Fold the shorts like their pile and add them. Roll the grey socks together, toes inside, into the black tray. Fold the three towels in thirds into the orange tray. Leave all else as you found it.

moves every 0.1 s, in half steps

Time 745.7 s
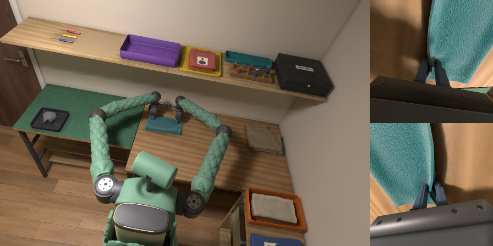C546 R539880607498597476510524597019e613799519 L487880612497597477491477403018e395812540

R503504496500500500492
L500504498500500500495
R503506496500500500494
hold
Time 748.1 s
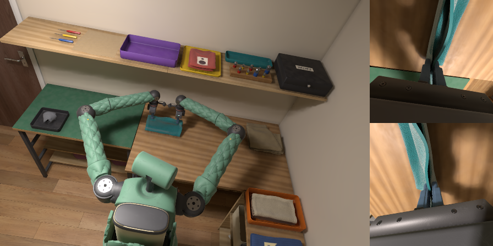C546 R538856588499599488507512599007e629781506 L487856593499599488493488401007e380798532

R507456473508498500500 L506458467506498499500
R508458477508496500500 L506458469508498500500e497484495
R510460481506496499500 L509458473508496500500e501480496
R512460488506496499500 L511460476506494499500
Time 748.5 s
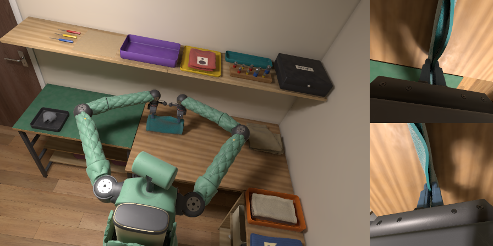C546 R540848583500600493505507600007e633776501 L488847587500600494495494400007e377793530

R515464495506494499500 L515464476506494499500
R523462498506492501500 L520462479506494501500
R531462498506492501500e514496488 L528462479506492501500
R540464495506492499500e517492483 L539462477506490501500
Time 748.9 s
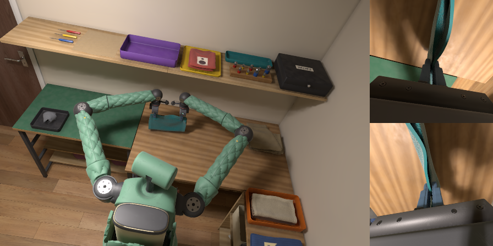C546 R544841583499600497501503600007e637773497 L491841583500600497498497400007e378789530

R542464494506490499500e520494481 L545462478506490499500
R548464495506490501500 L549466479506490499500
R551466497506490501500 L551466479506490501500
R556468496506490499500 L555466480506490501500e552478516
